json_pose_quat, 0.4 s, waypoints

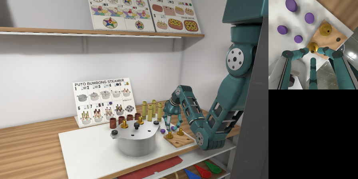R 493 98 82, 0 0 -100, -88 -47 0, 30, tips 0 -23 153, 20 12 153, -20 12 153. Base. Camera -419 351 573, 96 -4 -28, -4 -100 2
{"arm": {"position": [0.493, 0.098, 0.082], "rotation": [0.001, -0.859, 0.513, -0.001], "gripper": 0.030, "thumb": [0.000, -0.023, 0.153], "index": [0.020, 0.012, 0.153], "middle": [-0.020, 0.012, 0.153]}, "base": [0.000, 0.000, 0.000]}

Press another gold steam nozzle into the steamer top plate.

{"arm": {"position": [0.492, 0.099, 0.075], "rotation": [0.001, -0.859, 0.511, -0.001], "gripper": 0.029, "index": [0.020, 0.011, 0.153], "middle": [-0.020, 0.011, 0.152]}}
